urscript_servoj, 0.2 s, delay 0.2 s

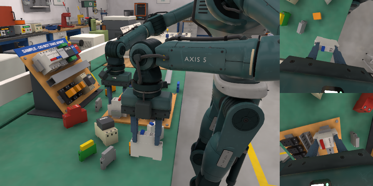R joints 67 -10 -95 59 71 -78 -17, 433 119 71, 0 0 -100, 100 -1 0, 50. L joints -45 62 29 125 63 -86 -72, 254 426 122, 0 -1 -100, -100 1 0, 44. Torso joints 494. Base. Camera 171 865 420, 21 -91 -37, -98 -22 0
servoj([1.1697, -0.1815, -1.6635, 1.0268, 1.2388, -1.3608, -0.2970]) # right
rq_move(138) # right
servoj([-0.7886, 1.0809, 0.5080, 2.1862, 1.1024, -1.4971, -1.2562]) # left
rq_move(153) # left
set_torso([0.494])
set_base([0.000, 0.000, 0.0000])

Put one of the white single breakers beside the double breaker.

servoj([1.1736, -0.1798, -1.6606, 1.0346, 1.2401, -1.3665, -0.2927]) # right
rq_move(129) # right
servoj([-0.5656, 1.1876, 0.3661, 2.2775, 1.1841, -1.6059, -0.6749]) # left
rq_move(174) # left
